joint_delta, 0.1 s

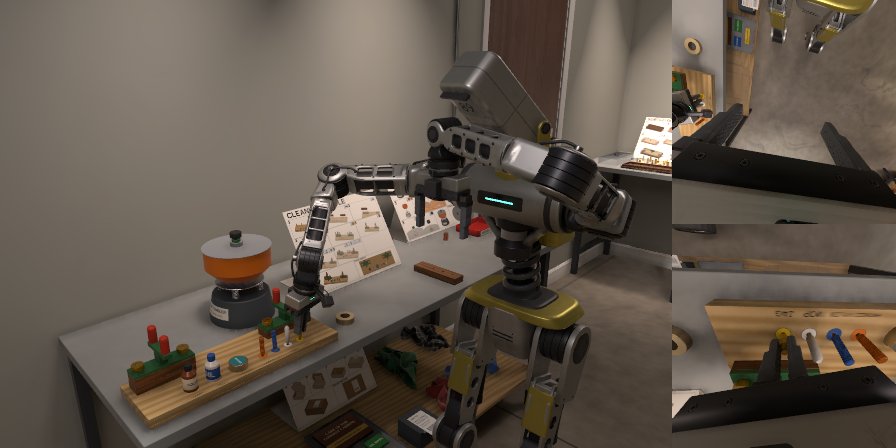R joints 90 60 -120 97 74 -65 118, 433 -374 65, 5 -20 -98, 96 27 0, 10. L joints 116 8 -79 106 -61 96 -79, 276 -37 391, 0 0 -100, 0 100 0, 110. Torso joints 472. Base. Camera 1184 665 773, -62 -72 -31, -75 66 -3

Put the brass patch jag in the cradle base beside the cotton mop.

R500496500497502495499513 B500500500
